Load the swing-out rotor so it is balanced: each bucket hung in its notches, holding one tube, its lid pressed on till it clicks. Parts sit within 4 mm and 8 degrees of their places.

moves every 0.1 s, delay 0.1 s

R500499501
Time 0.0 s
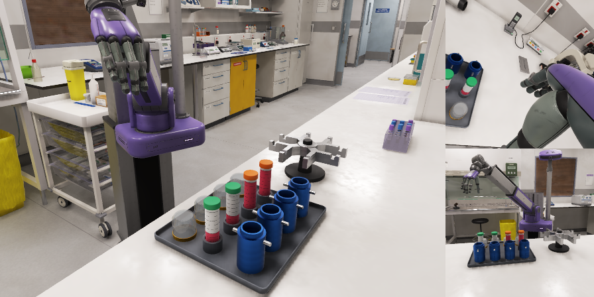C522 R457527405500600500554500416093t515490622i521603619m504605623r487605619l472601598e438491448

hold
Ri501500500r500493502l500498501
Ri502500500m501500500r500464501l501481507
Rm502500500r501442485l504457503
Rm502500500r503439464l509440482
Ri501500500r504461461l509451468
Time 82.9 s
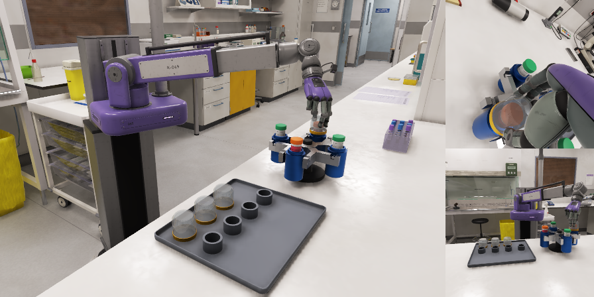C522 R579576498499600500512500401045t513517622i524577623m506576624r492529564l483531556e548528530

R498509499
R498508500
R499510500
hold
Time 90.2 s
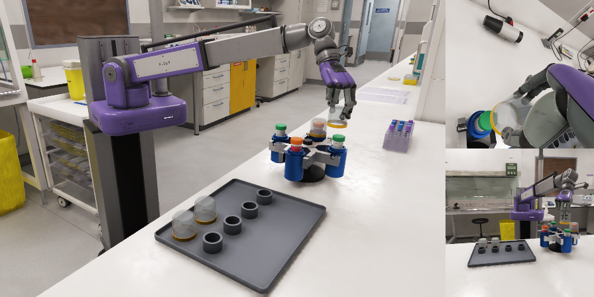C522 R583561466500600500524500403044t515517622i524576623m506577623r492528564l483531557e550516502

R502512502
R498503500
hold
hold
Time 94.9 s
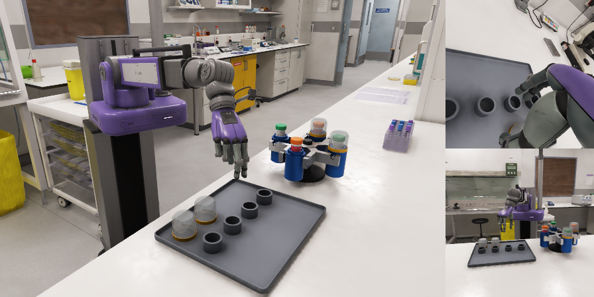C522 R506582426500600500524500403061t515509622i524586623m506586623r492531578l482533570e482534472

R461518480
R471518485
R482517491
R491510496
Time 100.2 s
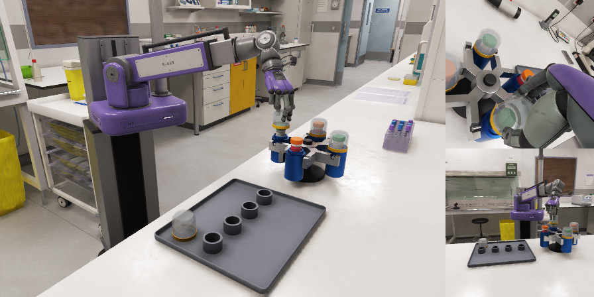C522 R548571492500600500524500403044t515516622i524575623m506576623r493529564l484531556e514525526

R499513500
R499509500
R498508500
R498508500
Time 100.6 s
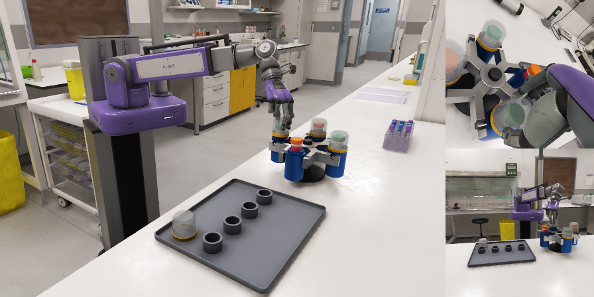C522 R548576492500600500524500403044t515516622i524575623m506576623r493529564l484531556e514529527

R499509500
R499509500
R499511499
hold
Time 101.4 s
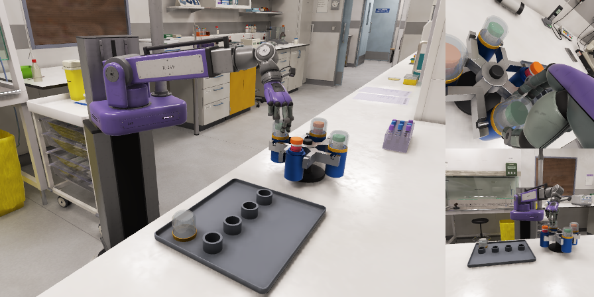C522 R548577492500600500524500403046t515516622i525576623m506577623r493529564l484531556e514531527

R499498500r500500499l500499500
R499489500t500500499i500501500m500500499r500499500l500499500
R499478499t500499500m500500499l501500500
R497465497t500495500i500504500m500504500r500500501l501500501
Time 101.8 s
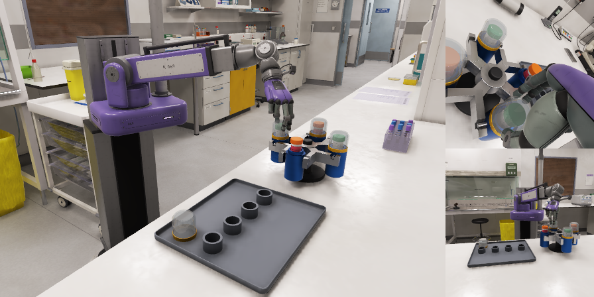C522 R548573492500600500524500403049t515514622i524578623m505579623r493529564l483531556e514527527

R493458493t500493500i500507500m500508500r499501505l500500502
R485465480t500495500i500507500r499501505l499500507
R476479467i499504500m501503500l499501511
R470495460t500501500r500502508l499501510
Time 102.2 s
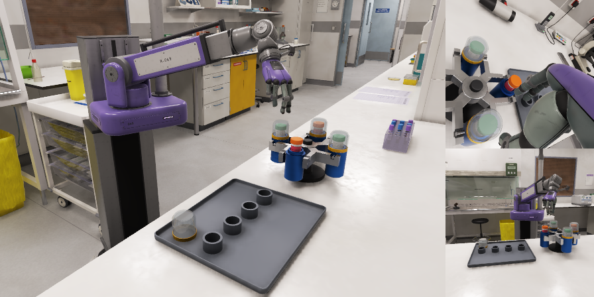C522 R544560486500600500524500403062t515508622i524585623m506586623r492529569l483531560e511517523

R469506459r500501507l500501505
R469512458l500501502
R468514458r499501503l500501502
R469514459l500501504
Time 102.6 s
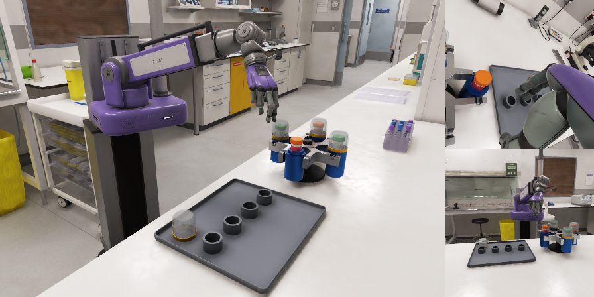C522 R528563467500600501525501403061t515509622i524585623m506586623r492531577l482532567e497519506

R469514459
R469514459l500500501
R469514459l500500501
R468514458
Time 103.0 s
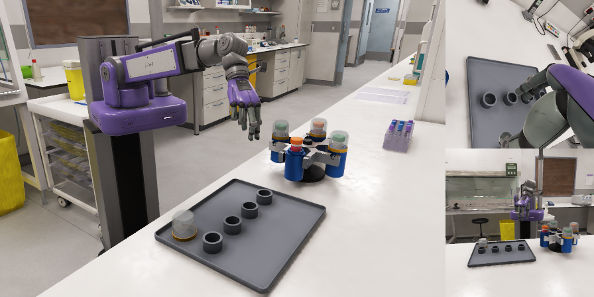C522 R515570449500600501524501403061t515509622i524585623m506586623r491532579l482532570e487525492

R469514459
R469514459
R469514459
R469514459
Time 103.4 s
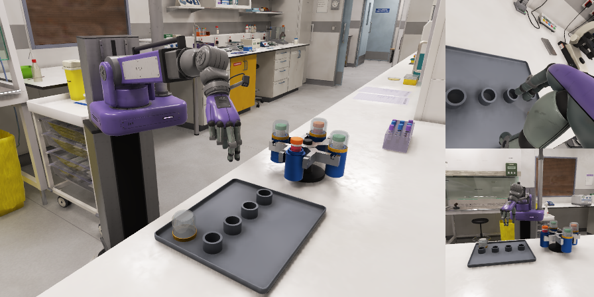C522 R502576431500600501524501403061t515509622i524585623m506586623r491532579l482532570e476530477

R469515458
R469514459
R469515460
R471517462
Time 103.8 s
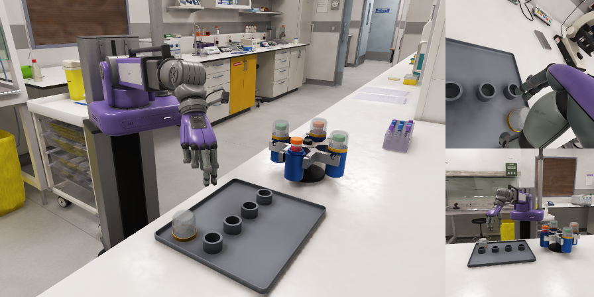C522 R488583414500600501524501403061t515509622i524585623m506586623r491532579l482532570e466535461

R474519465
R481519474
R488517485
R494509494
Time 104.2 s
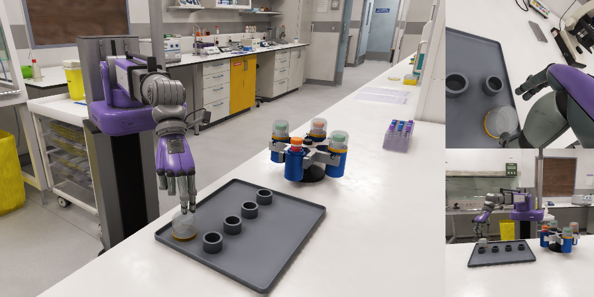C522 R480590403500600501524500403061t515509622i524585623m506586623r491532579l482532570e460540452

R498503499
hold
hold
hold
hold
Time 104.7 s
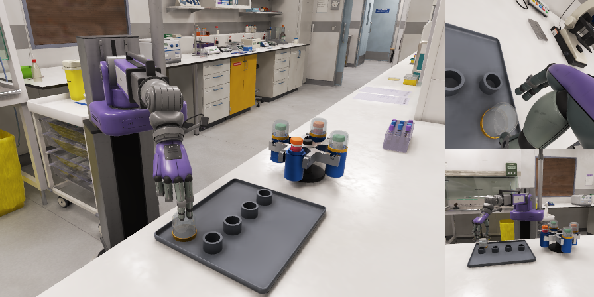C522 R479592402500600500524500403061t515509622i524585623m506586623r491532579l482532570e459543451

R500499501
hold
R500499501
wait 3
R499506501
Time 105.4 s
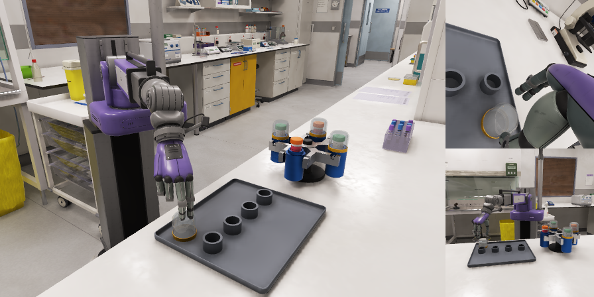C522 R480592402500600500524500403061t515509622i524585623m506586623r491532579l482532570e459543451

R499514501
R499519500
R499520500
R499514500
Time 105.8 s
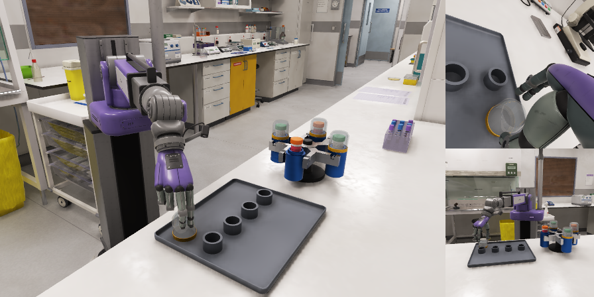C522 R479599402500600500524500403061t515509622i524585623m506586623r491532579l482532570e459547451

R499507501t500501500m500498500
R499503501t500504500i500496500m500495500
Rt500508500i500493500m500492500
Rt500510500i500490500m500490500
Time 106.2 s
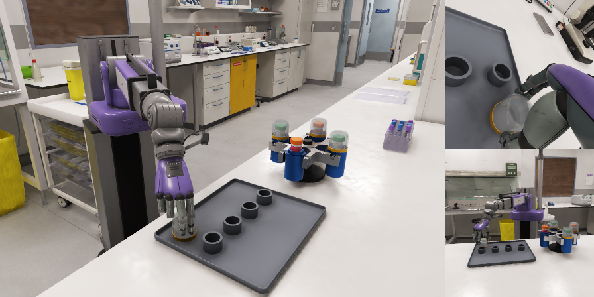C522 R479602402500600500524500403053t515513622i524582623m506581623r491532579l482532570e459551451

Rt500509500i500490500m500495500
Rt500502500i500501500
Rt501516496i499495499m500491497r501499496l501500498
R499498500t503530491i498488498m499484495l502499496
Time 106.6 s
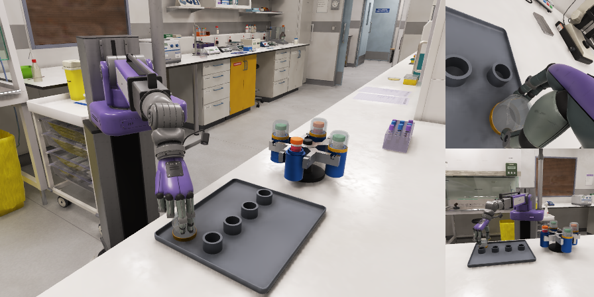C522 R479602402500600500524500403047t515516622i524578623m506578623r491532578l482532570e459551451

R501490501t503533489i498484498m499482494r500499496
R503480504t503534489i499481497m499478494r500499496l502499496
R510471510t503534488i499481497r500499496l501499496
R518467517r500499496l501499496
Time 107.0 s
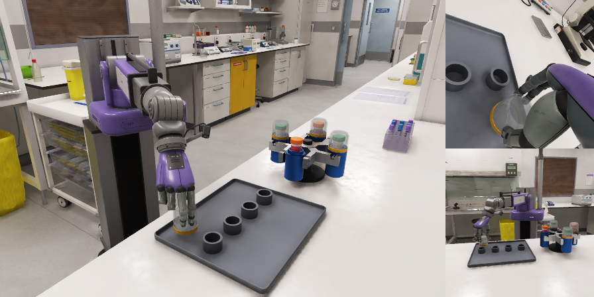C522 R481596403500600500524500403045t516517622i524577623m506577623r492531574l483531565e460547452

R527470524r500499496l501499496
R532475528r500499496l501500496
R535479530
R536482531t502535488r500499496
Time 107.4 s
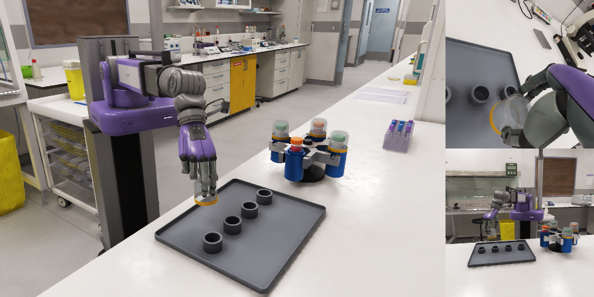C522 R493584413500600500524500403045t516517622i524577623m506577623r492529570l484530560e469537460

R537483532r500499496l500500498
R537484532
R536484532r500500496l500501499
R536484532
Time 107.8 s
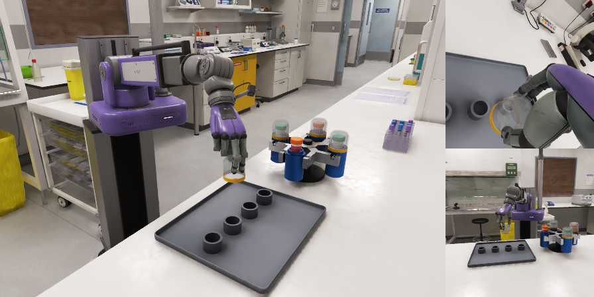C522 R510577426500600500524500403045t516517622i524577623m506577623r492528566l483530557e482531471

R536484531
R536483531
R536483531
R536483531
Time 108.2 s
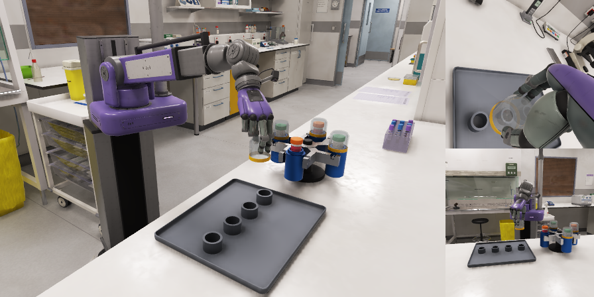C522 R528570441500600500524500403045t516517622i524577623m506577623r492529565l483531557e499524484

R536484531
R536485531
R535486531t501535487m500479493r500500498
R532490529
